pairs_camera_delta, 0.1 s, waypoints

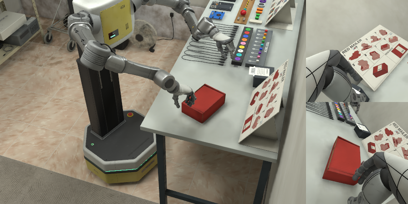R 151 8 1884, 4 75 66, 89 -33 31, 38, tips 14 24 134, 25 78 136, 6 78 135, -11 78 131. L 431 -259 2131, 37 89 26, -56 -1 83, 18, tips 15 -27 134, 17 -75 136, 7 -47 80, -11 -44 72. Base. Camera 2240, -4 -74 -67

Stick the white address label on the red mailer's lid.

R: position x=+0 y=+0 z=+0 rotation rx=+0.4 ry=+0.6 rz=+0.4 thumb thumb_x=+0 thumb_y=+0 thumb_z=+0 middle middle_x=+1 middle_y=-1 middle_z=+0 ring ring_x=+0 ring_y=-1 ring_z=+0 | L: position x=+2 y=-2 z=-2 rotation rx=+0.3 ry=-4.0 rz=-3.7 grip=+1 thumb thumb_x=-1 thumb_y=+1 thumb_z=+1 index index_x=+0 index_y=-1 index_z=+0 middle middle_x=+0 middle_y=+0 middle_z=+0 ring ring_x=+0 ring_y=+0 ring_z=+0 | base forward=+0 left=+0 turn_left=+0.0
